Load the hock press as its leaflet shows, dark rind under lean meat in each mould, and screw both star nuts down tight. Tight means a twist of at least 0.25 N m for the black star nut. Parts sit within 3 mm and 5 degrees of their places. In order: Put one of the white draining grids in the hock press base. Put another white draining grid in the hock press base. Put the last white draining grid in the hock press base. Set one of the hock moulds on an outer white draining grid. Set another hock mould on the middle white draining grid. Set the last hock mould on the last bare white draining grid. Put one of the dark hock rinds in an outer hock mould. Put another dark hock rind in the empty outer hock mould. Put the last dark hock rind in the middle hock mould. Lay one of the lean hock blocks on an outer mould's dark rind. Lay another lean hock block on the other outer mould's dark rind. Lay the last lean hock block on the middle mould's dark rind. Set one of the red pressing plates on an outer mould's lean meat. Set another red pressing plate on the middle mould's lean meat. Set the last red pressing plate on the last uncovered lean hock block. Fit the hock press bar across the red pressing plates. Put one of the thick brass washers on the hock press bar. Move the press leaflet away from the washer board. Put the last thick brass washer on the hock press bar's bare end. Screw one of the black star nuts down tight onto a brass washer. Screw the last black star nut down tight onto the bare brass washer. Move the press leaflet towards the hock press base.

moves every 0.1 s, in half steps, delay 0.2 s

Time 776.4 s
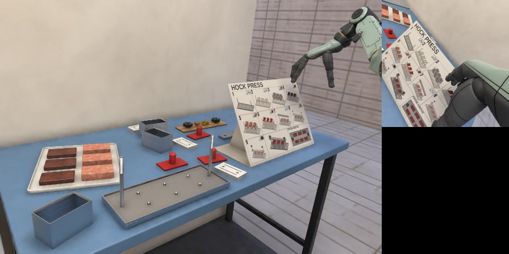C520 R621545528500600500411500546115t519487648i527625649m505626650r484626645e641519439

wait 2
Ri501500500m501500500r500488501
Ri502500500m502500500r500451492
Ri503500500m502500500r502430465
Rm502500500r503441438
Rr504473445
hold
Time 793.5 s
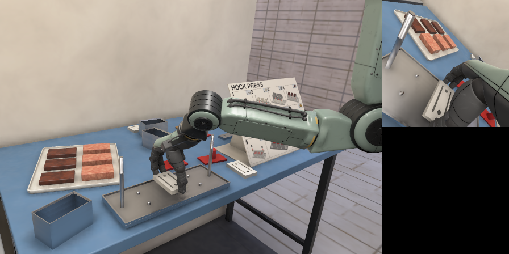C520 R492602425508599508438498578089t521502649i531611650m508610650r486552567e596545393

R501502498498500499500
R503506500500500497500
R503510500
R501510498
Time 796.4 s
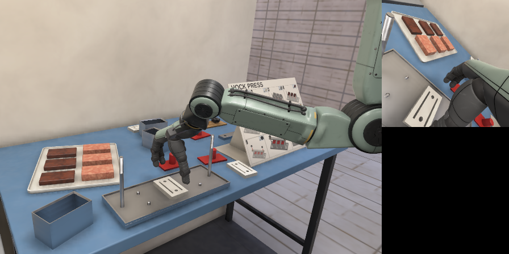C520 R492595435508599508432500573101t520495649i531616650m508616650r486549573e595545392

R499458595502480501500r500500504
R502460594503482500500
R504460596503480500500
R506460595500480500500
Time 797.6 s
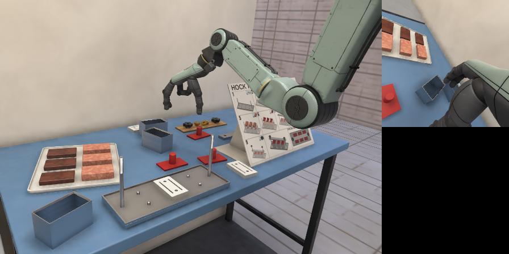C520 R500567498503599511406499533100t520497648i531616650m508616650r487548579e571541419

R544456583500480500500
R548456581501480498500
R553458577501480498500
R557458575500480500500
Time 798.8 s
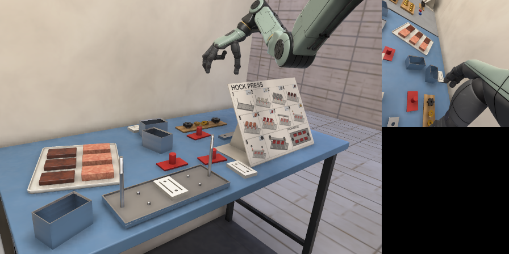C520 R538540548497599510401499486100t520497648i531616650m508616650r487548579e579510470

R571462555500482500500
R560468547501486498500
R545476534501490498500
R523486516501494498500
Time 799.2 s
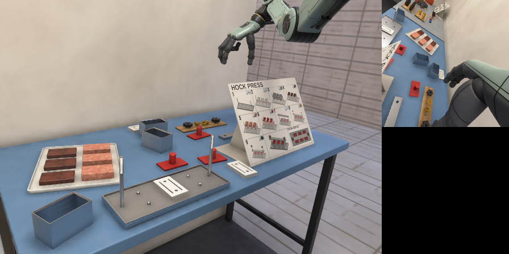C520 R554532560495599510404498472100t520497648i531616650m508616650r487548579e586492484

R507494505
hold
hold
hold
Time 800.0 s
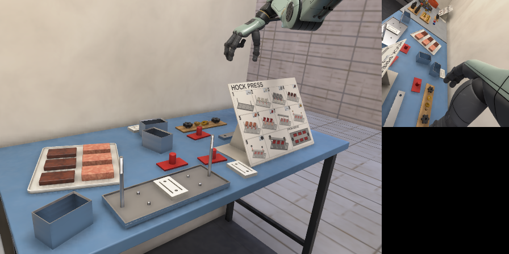C520 R556530562496599510405499469100t520497648i531616650m508616650r487548579e586487486

R493504502 B522501534
R490504503 B528501543
R492502501 B533501550
B536502555
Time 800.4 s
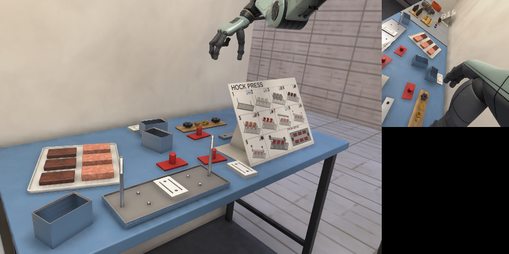C520 R531530563494599509408498460100t520497648i531616650m508616650r487548579e569488490

B537502559
R497500497 B537502558
B536502555
B533502551
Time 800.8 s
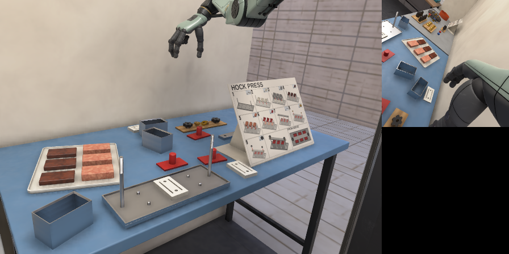C520 R487530558493599508417499444100t520497648i531616650m508616650r487548579e537488493

R503498500 B529501544
B523501534
B515501524
B507500513
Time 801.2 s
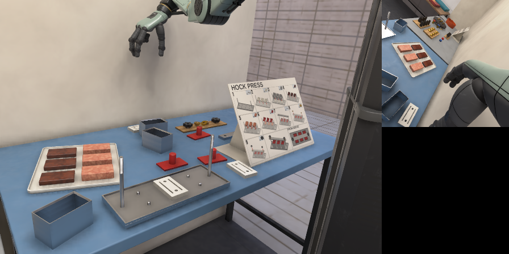C520 R453530549493599507425499433100t520497648i531616650m508616650r487548579e513487492

R510496501
hold
hold
hold
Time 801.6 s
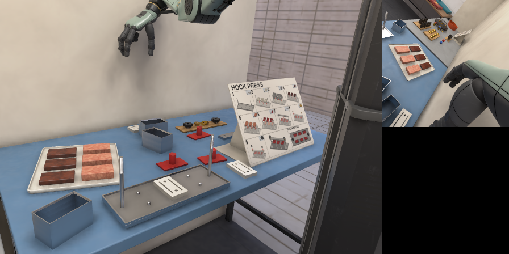C520 R450530548492599507427499432100t520497648i531616650m508616650r487548579e509487492

hold
R499502498
R502508499e500508500
R503516501e500518500
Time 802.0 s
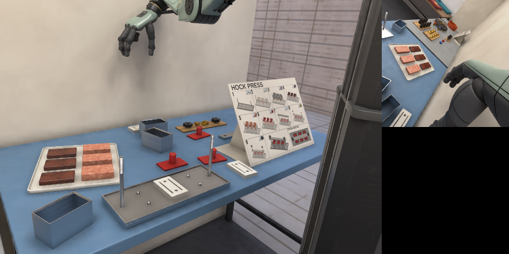C520 R449530547492599507427499432100t520497648i531616650m508616650r487548579e509487492

R500526500e500528500
R498534501e500534500
R498542501e500540500
R500548500e500544500
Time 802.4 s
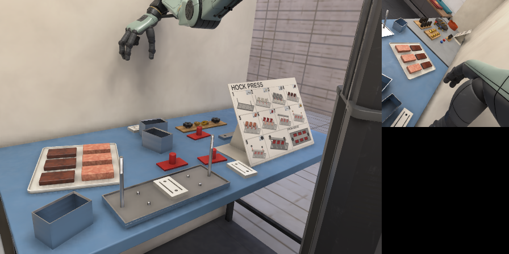C520 R449536547492599507427499432100t520497648i531616650m508616650r487548579e509493492

R503548501e502544499
R503546501e502544499
R500546500e500544500
R499544498e500544500
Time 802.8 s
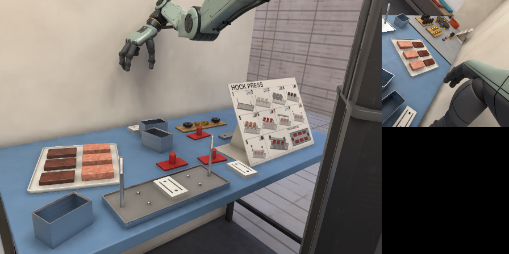C520 R450547548492599507427499432100t520497648i531616650m508616650r487548579e509503492

R499540498e500542500
R500536500e500540500
R500538500e500540500
R500538500e500540500
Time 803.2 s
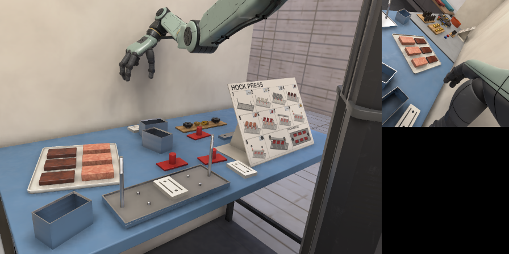C520 R450556548492599507427499432100t520497648i531616650m508616650r487548579e509512492

R500542500e500540500
R500540500e500540500
R500540500e500540500
R500538500e500540500
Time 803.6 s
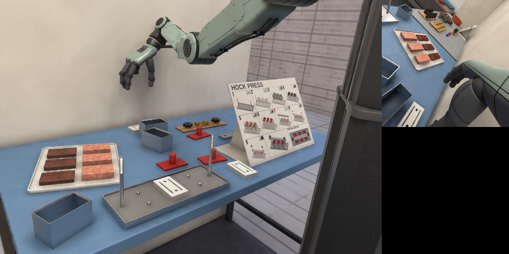C520 R450565548492599507427499432100t520497648i531616650m508616650r487548579e509521492

R500540500e500542500
R499544498e500544500
R499540498e500542500
R500540500e500542500
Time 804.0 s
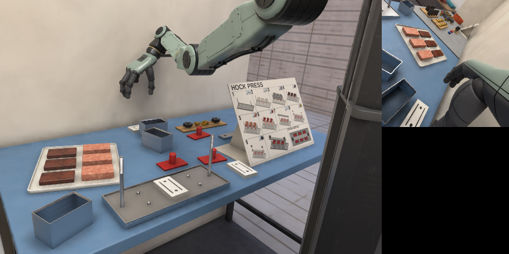C520 R450575548492599507427499432100t520497648i531616650m508616650r487548579e509531492

R500542500e500542500
R500542500e500542500
R500542500e500542500
R500542500e500542500
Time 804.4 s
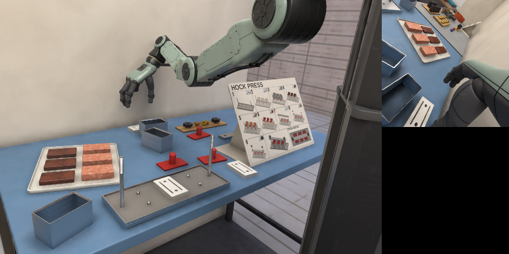C520 R450584548492599507427499432100t520497648i531616650m508616650r487548579e509540492

R500540500e500542500
R500536500e500542500
R500530500e500540500
R500522500e500528500
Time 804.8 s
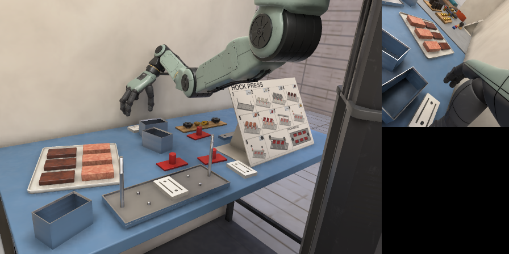C520 R450593548492599507427499432100t520497648i531616650m508616650r487548579e509549492

R500512500e500514500
hold
R501502497
hold
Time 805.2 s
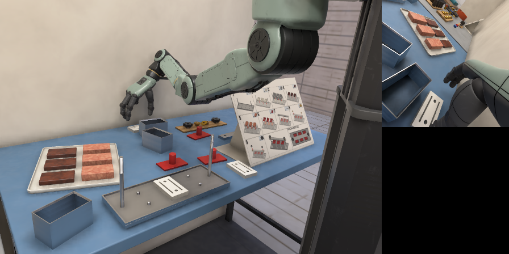C520 R449596548492599507427499432100t520497648i531616650m508616650r487548579e509553492

hold
hold
R505506502t500498500i500502500m500502500
R509512504500502500500t500496500i500504500m500504500
R512516505
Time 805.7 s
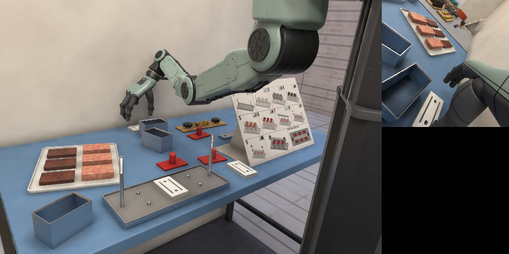C520 R450596548492599507427499432101t520496648i531616650m508616650r487548579e509554492

R511516503500502500500
hold
hold
R500500500
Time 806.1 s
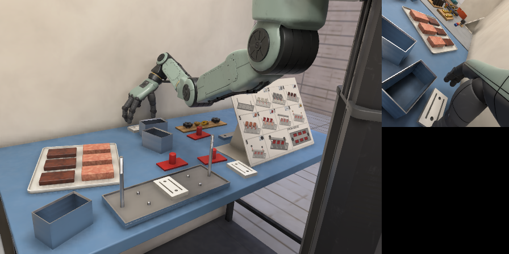C520 R452599548492599507426499433108t520493648i531620650m508620650r487548579e511555491

hold
R500504500
R500518500501500502500
R500534500
R500538500
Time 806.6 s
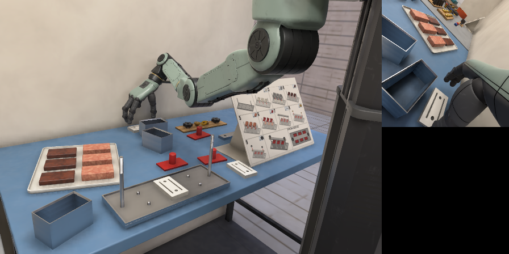C520 R452601548491599507426499433108t520493648i531620650m508620650r487548579e511556491

R500534500
R500528500
R500520500
R500510500
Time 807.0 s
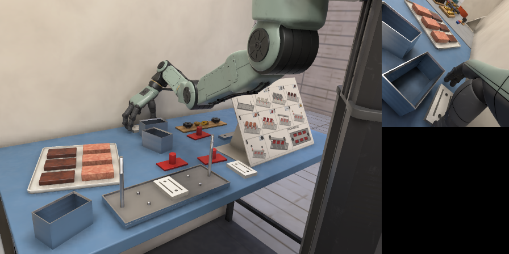C520 R452609549491599507426498433108t520493648i531620650m508620650r487548579e511557491

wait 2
Rt500503500i500498500m500498500
Rt500506500i500495500m500495500
Rt500506500i500495500m500495500
Rt500506500i500495500m500495500
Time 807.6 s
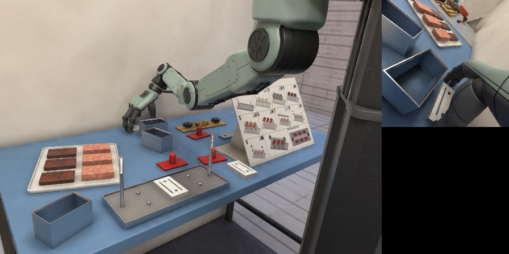C520 R452610549491599508426499433102t520496649i531617650m508618650r487548579e512558491

Rt500506500i500495500m500495500
Rt500506500i500495500m500495500
Rt500501500i499500500m500495500
Rt500505501i500499500m500499500
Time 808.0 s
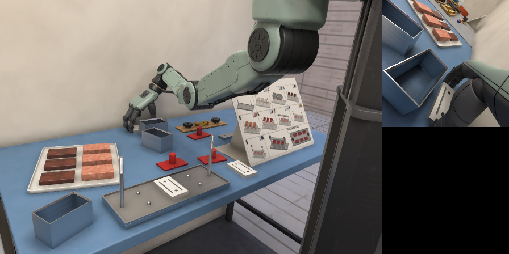C520 R452610549491599508426499433092t520501648i531612650m508612650r487548579e512558491

Rt500512501i500496501m500496500r500500497
Rt500518501i500492501m500494500r500500496
Rt500518501m500493500
Ri499492501m500492500r500500497
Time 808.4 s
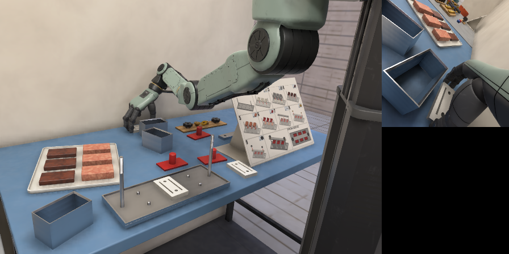C520 R452610549491599508426499433090t520502649i531612650m508612650r487549577e512558491

Rt501516500r500500497
R499498498r500500497
R499492498r500501497
R500478500r500501497
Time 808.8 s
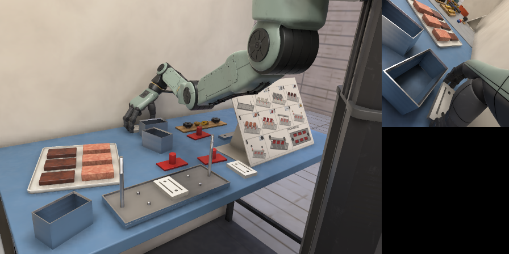C520 R452610548491599508426499433089t520503649i531612650m508612650r487549573e511558490

R500460500500502500500
R495442496500506500500r500501497
R490428490500508500500
R478426478500518500500
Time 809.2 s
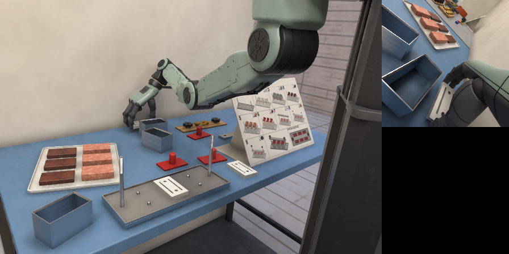C520 R452601548491599508425499434089t520503649i531612650m508612650r487550570e511558490

R468428468500528500500r500502499
R459438459498536501500
R450454452498544501500
R444468446498550501500
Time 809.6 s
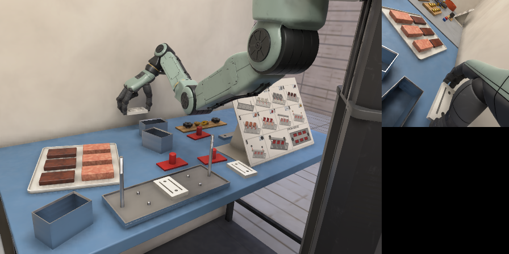C520 R445585542493599510413499451089t520503649i531612650m508612650r487552568e509563486

R439476440500554500500
R437484437500556500500
R433486434500558500500
R434488436500560500500
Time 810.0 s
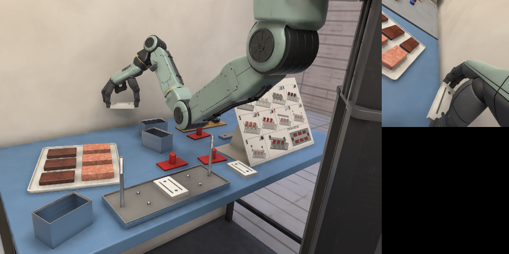C520 R432580529497599512401499490089t520503649i530612650m508612650r487552568e503573474

R434494436500560500500
R435502438500558500500
R439522440500554500500
R444542446501548502500
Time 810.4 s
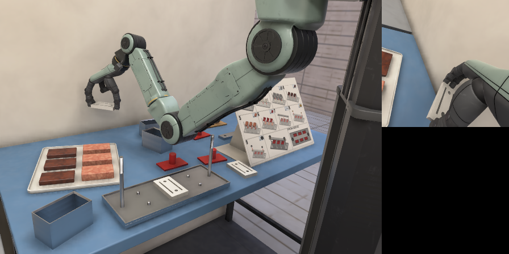C520 R418579515503599511407499536089t520503649i530612650m508612650r487552568e493579459

R464556465502530499500
R484552484502514499500
R495530496
R499510498
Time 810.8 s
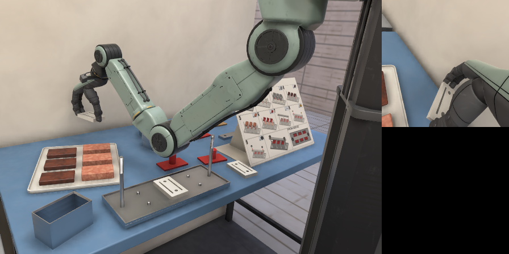C520 R409589507506599510419499558089t520503649i530612650m508612650r487552568e490583448

hold
hold
R500498500
R500494500e500494500
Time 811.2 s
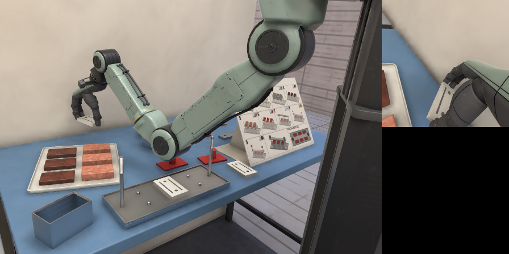C520 R409590507505599511419498558089t520503649i530612650m508612650r487552568e491584448

R500486500e500484500
R500476500e500476500
R501470502e500468500
R501462502e500462500
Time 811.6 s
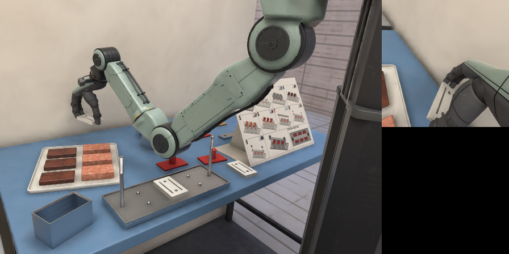C520 R409587507505599511418498558089t520503649i530612650m508612650r487552568e491581448

R502454499e498458501
R502446499e495454503
R500452500e497456502
R500458500e500460500
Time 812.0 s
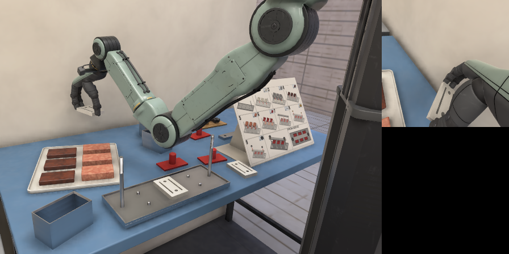C520 R409577507505599510418498558089t520503649i530612650m508612650r487552568e490572448

R500462500e500460500
R500460500e500458500
R499458498e500458500
R499456498e498458501
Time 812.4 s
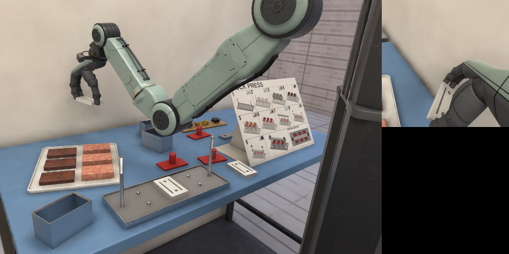C520 R409568507505599510418498558089t520503649i530612650m508612650r487552568e490562448

R500460500e498460501
R500462500e500462500
R500462500e500462500
R500460500e498460501
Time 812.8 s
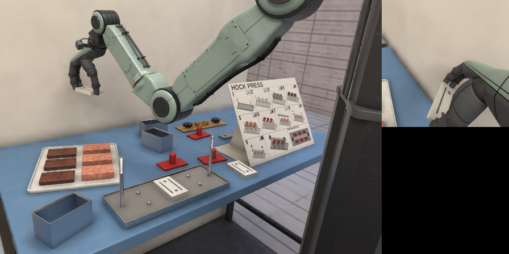C520 R409559507505599510418498558089t520503649i530612650m508612650r487552568e490554448

R500460500e500460500
R500458500e500458500
R500458500t499516500i501492500e500458500
R500460500e500460500
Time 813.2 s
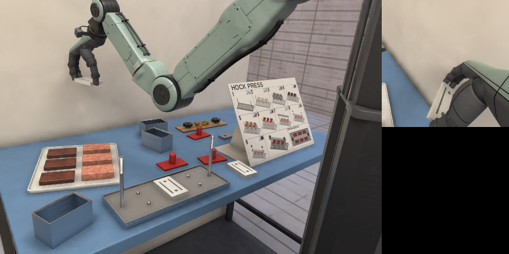C520 R409550507505599510418498558089t520503649i530612650m508612650r487552568e490545448

R500460500e500460500
R500460500e500460500
R500462500e500460500
R500460500t501516501i499492501e500460500
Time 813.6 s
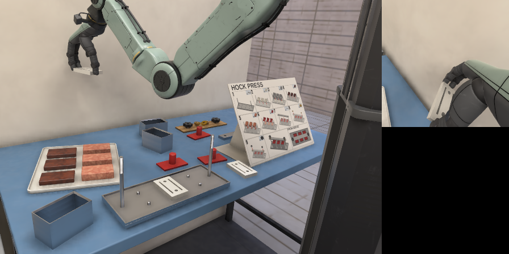C520 R409541507505599510418498558089t519503649i532611650m508612650r487552568e490535448

R502460499e500460500
R502460499e500460500
R500460500e500460500
R500460500t502516500m499492500e500460500
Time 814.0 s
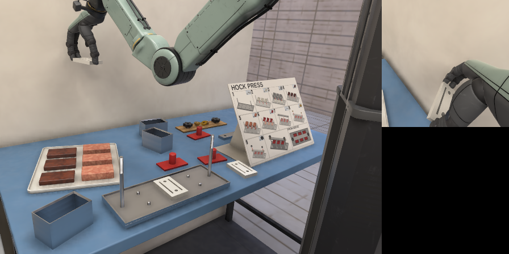C520 R409532507505599510418498558089t519503649i531611650m508612650r487552568e490527448

R500466500e502462499
R500474500e503468498
R500484500e503478498
R500492500
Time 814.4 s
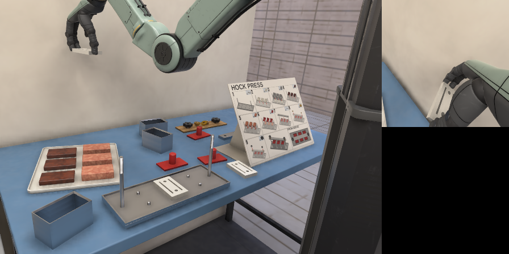C520 R409525507505599511418498558089t520503649i531612650m508612650r487552568e491518448

hold
hold
hold
hold
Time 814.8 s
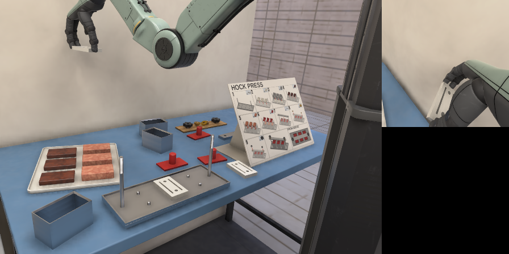C520 R409524507505599510418498558089t520503649i531612650m508612650r487552568e491517448

R501498497 B498500498
B491500495
B480500489
B469500483
B460501477
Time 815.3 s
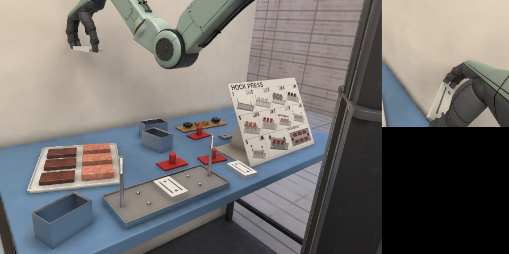C520 R412524507506599510419499559089t520503649i531612650m508612650r487552568e495517447

R509494499 B452501473
B447502472
B445502471
B445502472
